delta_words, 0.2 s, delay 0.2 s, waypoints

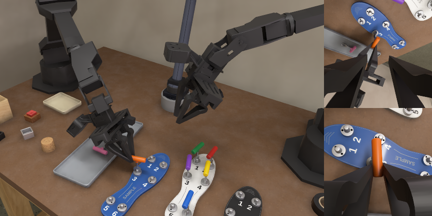R -74 508 537, 42 85 -30, -25 -21 -95, 11. L 41 384 543, -54 84 -11, 15 -3 -99, 27. Camera 564, 1 56 83, 100 -1 0

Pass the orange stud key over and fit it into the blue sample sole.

R open 3 L left 1 tipright 1 close 1
